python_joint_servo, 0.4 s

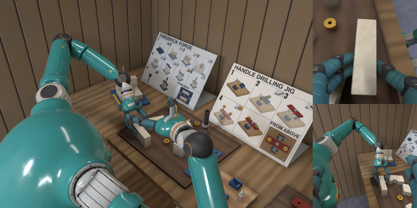R joints 54 64 20 139 128 -57 82, 301 -92 362, 1 99 -14, 100 -2 -1, 126, tips 0 -75 146, 12 74 147, -12 74 147. L joints 128 94 -120 126 -48 37 -155, 398 178 52, -1 -62 -79, -100 2 0, 26, tips 0 22 145, 12 -22 147, -12 -22 146. Torso joints 399. Base. Camera -75 -728 895, 43 70 -57, 85 -53 0
right.servo_j([0.942, 1.126, 0.342, 2.428, 2.241, -0.998, 1.428])
right.gripper.move(0.126)
right.move_thumb(0.000, -0.075, 0.146)
right.move_index(0.012, 0.074, 0.147)
right.move_middle(-0.012, 0.074, 0.147)
left.servo_j([2.227, 1.641, -2.102, 2.199, -0.842, 0.646, -2.711])
left.gripper.move(0.026)
left.move_thumb(0.000, 0.022, 0.145)
left.move_index(0.012, -0.022, 0.147)
left.move_middle(-0.012, -0.022, 0.146)
torso.move(0.399)
base.move(0.000, 0.000, 0.000)

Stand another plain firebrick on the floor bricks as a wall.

left.servo_j([2.231, 1.644, -2.100, 2.201, -0.842, 0.651, -2.707])
left.gripper.move(0.011)
left.move_thumb(0.000, -0.004, 0.132)
left.move_index(0.012, 0.001, 0.138)
left.move_middle(-0.012, -0.001, 0.139)
